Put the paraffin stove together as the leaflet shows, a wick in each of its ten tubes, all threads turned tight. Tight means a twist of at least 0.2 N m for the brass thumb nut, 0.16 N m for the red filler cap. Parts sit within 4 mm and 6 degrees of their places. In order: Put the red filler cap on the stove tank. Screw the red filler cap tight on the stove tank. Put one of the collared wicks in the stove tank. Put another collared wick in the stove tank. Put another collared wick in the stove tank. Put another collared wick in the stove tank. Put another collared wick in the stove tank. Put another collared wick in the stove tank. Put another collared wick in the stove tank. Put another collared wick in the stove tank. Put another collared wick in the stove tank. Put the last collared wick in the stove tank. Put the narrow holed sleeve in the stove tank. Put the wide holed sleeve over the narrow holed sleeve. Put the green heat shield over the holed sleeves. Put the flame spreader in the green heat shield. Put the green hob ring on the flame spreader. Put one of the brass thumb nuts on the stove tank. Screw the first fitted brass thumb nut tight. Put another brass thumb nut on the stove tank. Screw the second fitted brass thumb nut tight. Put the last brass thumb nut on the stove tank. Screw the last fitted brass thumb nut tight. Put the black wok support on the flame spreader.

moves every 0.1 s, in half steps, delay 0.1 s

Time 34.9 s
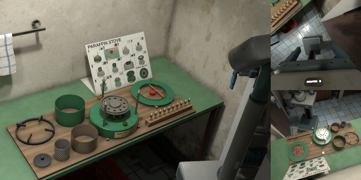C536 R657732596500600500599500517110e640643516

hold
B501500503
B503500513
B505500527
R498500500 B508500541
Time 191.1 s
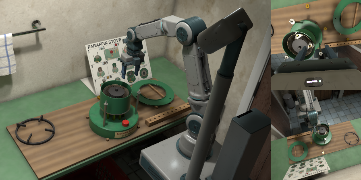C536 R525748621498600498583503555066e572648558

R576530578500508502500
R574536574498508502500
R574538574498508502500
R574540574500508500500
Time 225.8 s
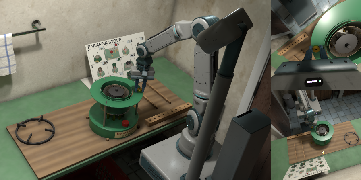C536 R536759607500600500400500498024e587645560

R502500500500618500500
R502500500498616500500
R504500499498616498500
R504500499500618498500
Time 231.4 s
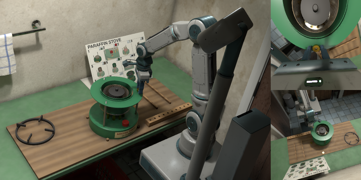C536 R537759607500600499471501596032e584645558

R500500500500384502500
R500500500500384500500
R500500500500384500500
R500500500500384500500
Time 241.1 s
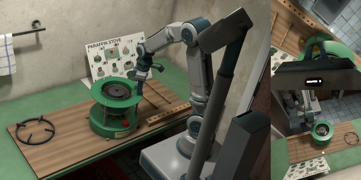C536 R537760607500600499481499402025e576645552

R500500500500500500507
R502488500
R502460500500498500500
R508446515496480499500
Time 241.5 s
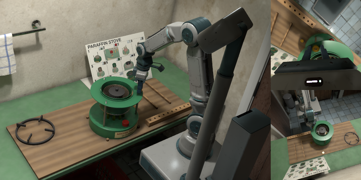C536 R537758607500600499482499402032e576645551

R520456541490448498500
R528484569485424496506
R528512581481414497500
R520536578480412499500
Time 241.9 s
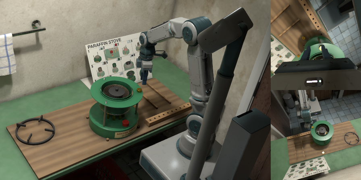C536 R541751617503600492521492403038e577646554

R507552574480412503500
R496564567479412507500
R488572556477414509500
R481578545477414511500
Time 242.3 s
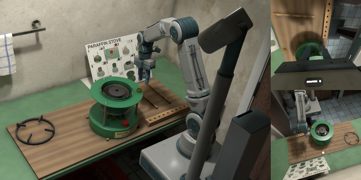C536 R542762632509598480574481436038e569655573

R475582534478414513500
R475586524476416516500
R476590514472418518500
R479592505471418521500
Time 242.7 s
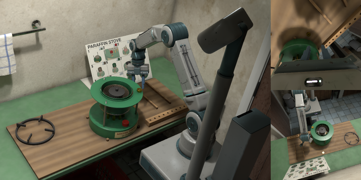C536 R537779638514594470598484494038e564670591

R481592495471418523500
R486588490475430520500
R491578491482452515500
R495558493491474509500
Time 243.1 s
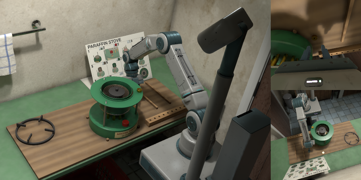C536 R534798637519590461588502547038e561687605

R499534496
R500514498
R500506500500500500500
hold
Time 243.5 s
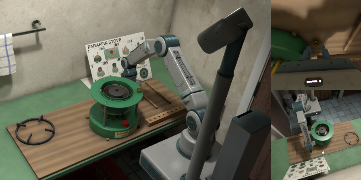C536 R533805637519590460585505553038e560693608

hold
hold
hold
R500518500
R500532500
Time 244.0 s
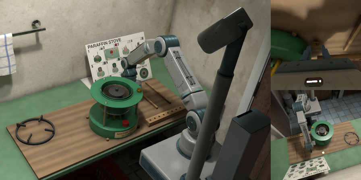C536 R533805637520589460584506553038e560693608

R500532500
R500518500
hold
R500504500
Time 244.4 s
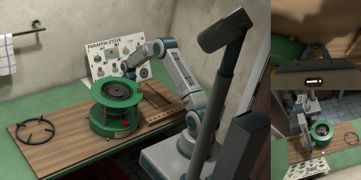C536 R533810637520589460584506553038e559697609

hold
R500500500500500500483
hold
R500500500
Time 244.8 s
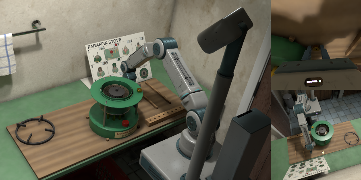C536 R533811637520589460584506553025e559697610

hold
R500498500500498502495
R498482502499488508500
R497464507498472516500
R488450516498452529500
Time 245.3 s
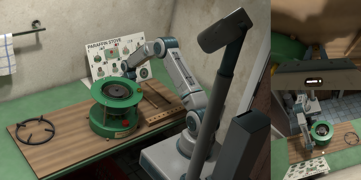C536 R533809637518590461581509558025e560696609

R479446523498436539500
R472446528500428540500
R466448529502424540500
R462448530504424540500
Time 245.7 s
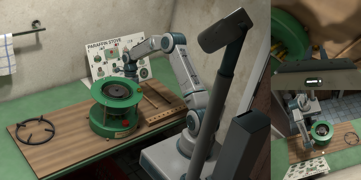C536 R528798642511594467542526587025e567689609

R462450530504422538500
R462450530508422537500
R460450528509422535500
R457448525511422533500
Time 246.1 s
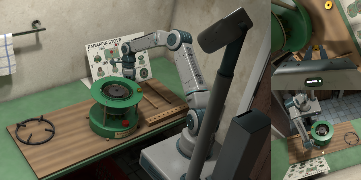C536 R520787648501597475481525595025e573686610

R457448523513420532500
R458448518515420530500
R457446512519422530500
R458446504520422527500
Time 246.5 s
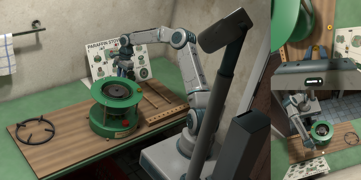C536 R511776653491598482428506570025e578685610

R459444496522420525500
R464442487524420523500e528484496
R466444479526420522500e533480493
R472448472528422522500
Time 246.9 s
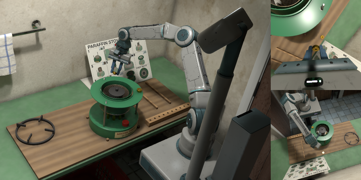C536 R503764651481598490403483519025e582681609

R474450463529422520500
R477452457531422518500
R481456452533422515500
R486462447534422513500
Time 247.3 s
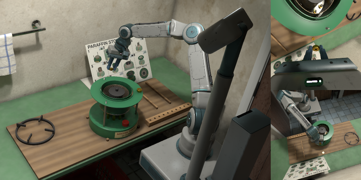C536 R498754644471596498413473459025e589675606

R487466443536424513500
R491472441538424510500e543482488
R493478440538426508500e550504507
R495494450533438507500e548526525
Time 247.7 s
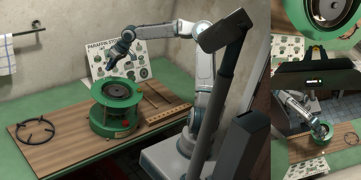C536 R496748632462592506451486414025e597670602

R497506466527454506500e537536531
R497512482515474504500e519528521
R499514492e506514511
R500512500e499506504
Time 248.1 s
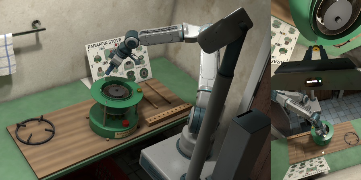C536 R495749626457590509478499403025e605675606

R500510500e498502502
R500508500e498502502
R500506500e498500500
R500504500e498500500
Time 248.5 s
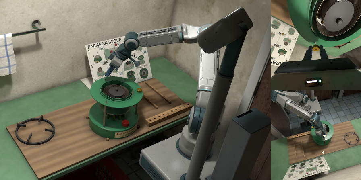C536 R495751626457590509477499403025e605676607

hold
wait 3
R492504503
R484508504
R481512505
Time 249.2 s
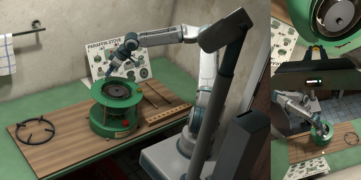C536 R495751626457590509477499403025e604676607

R484512504
R492512503
R498512500
R500512500
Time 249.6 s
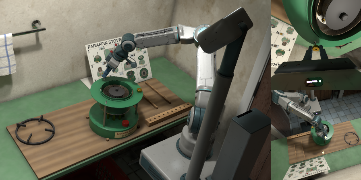C536 R491754627457590509477499403025e601678609

R500512500
R500514500
R500516498
R500512500
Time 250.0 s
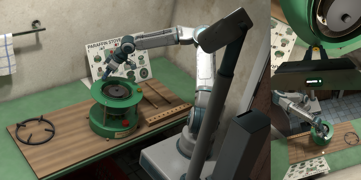C536 R491757627457590509477499403025e600679609

hold
hold
R500506500500542498500
R502506500500584498500e434418423
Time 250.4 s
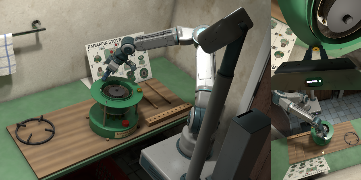C536 R491758627457590509477499403025e600679610

R502504502500606498500
R502502502498610498500
R502500502498612500500
R502500502498616500500e410498465
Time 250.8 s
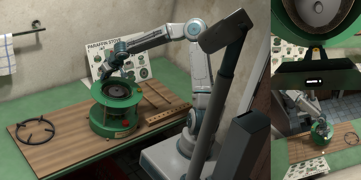C536 R491758627473590534421500438023e584664593

R505500503496618501500
R505500503494618499500
R504500501490616501500
R504500501487616506500e446546516
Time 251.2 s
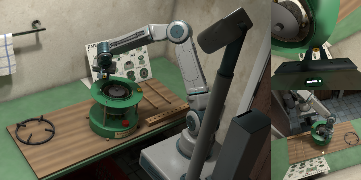C536 R492758627507591541401500516023e566666588

R506500501486618512500
R506502501486618516500
R504502499489616520500
R504502499493616523500
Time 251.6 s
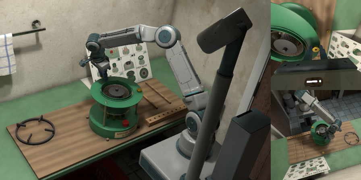C536 R492758626525596516446500584024e557674592

R504502499498616525500e526490508
R504502499502618524500
R504502499507618521500
R504500501511616517500
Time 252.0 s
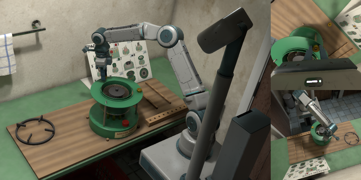C536 R491758626511599496526500596024e561673593

R504500501510616511500
R504500501507618505500
R504500501504618501500
R504500501502616500500e488488475
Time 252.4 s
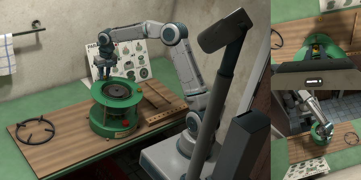C536 R491759626500600498589501545023e562667586

R504500501502616500500
R504500501502618500500
R504500501502618500500
R504500501500616500500
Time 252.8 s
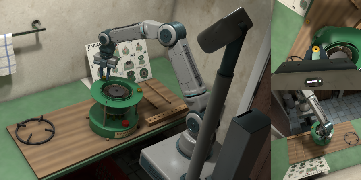C536 R491759626499600499593500464023e558665581

R504500501500616500500
R504500501500618498500e485498480
R504500501500618498500
R504500501500616498500
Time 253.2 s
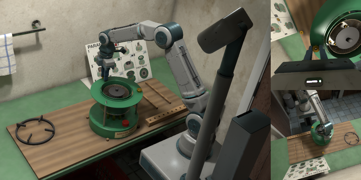C536 R491759626499600499535500406023e554664576

R504498501500584500500
R504498501500538500500
hold
hold
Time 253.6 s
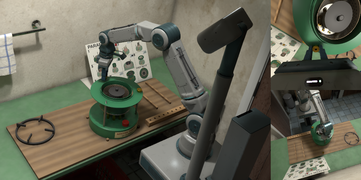C536 R491759626499600499478499402023e552664573

R504500501500500498510
R504500501500500498509
hold
hold
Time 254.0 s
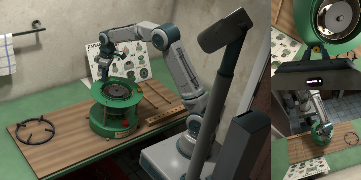C536 R492759626500600499477499403032e551664573

R500498500500486502500
R500498500500444502500
R500500500500404500500
R500500500500386500500
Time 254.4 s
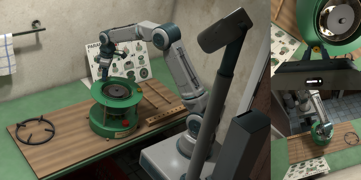C536 R492759627499600499494499400032e553664574

R500500500500384500500
R500500500500384500500e522504527
R500500500500384500500
R500500502500384500500
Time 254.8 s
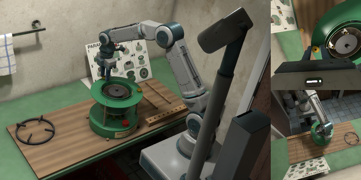C536 R492759626500600499569500428032e556664579

R500500500500384500500
R500500498500384500500
R500500500500386500500
R502500500500386500500e523510529
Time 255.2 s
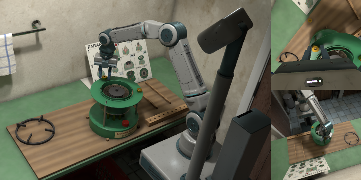C536 R492759626500600500600500503032e560665583

R500500500500384500500
R500500500500384500500
R500500498500384500500
R500500498500384500500
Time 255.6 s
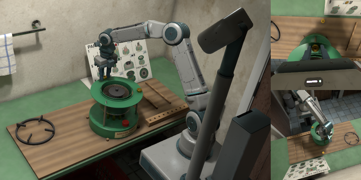C536 R492759627500600500565500576032e565667589

R500500500500384500500
R500500500500384500500e519518532
R500500500500384500500
R500500500500384500500
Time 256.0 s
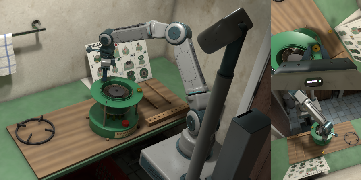C536 R492758626500600500487500599032e568670594

R500500500500384500500
R500500500500384500500
R500500500500384500500e519526532
R500500500500384500500
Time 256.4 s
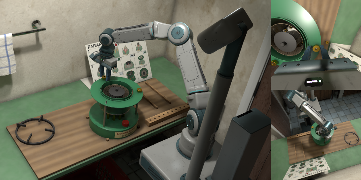C536 R492758626500600499417500556032e572674600

R500500500500384500500
R500500500500384500500
R500500498500384500500
R500500500500386502500e516532528
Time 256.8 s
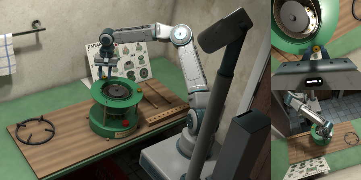C536 R492758626500600499403500476032e575680606

R500500500500384502500
R500500500500384500500
R500500500500398500500
R500500500500440500500
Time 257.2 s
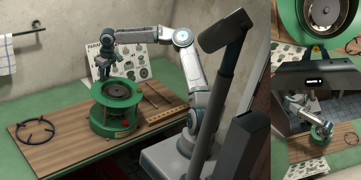C536 R492758626500600500452500412032e578686611

hold
R500498500500498500500
hold
R500500500500500500489
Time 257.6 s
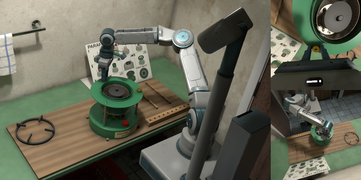C536 R492758626500600500477500403032e578688612

hold
hold
hold
R500500500500514500500
